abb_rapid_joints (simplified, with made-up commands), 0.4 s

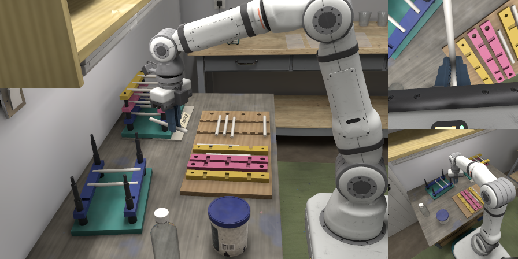R joints 8 11 97 0 72 23, 533 -69 192, 0 -1 -100, -51 -86 1, 8. Torso joints 276. Base. Camera 307 855 706, 16 -86 -49, -99 -15 -6
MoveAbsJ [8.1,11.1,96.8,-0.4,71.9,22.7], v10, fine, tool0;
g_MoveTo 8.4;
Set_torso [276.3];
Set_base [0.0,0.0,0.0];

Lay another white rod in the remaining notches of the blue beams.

MoveAbsJ [-1.3,17.3,90.0,-0.1,72.5,14.0], v300, fine, tool0;
g_MoveTo 0.0;
Set_base [-0.1,0.0,0.0];
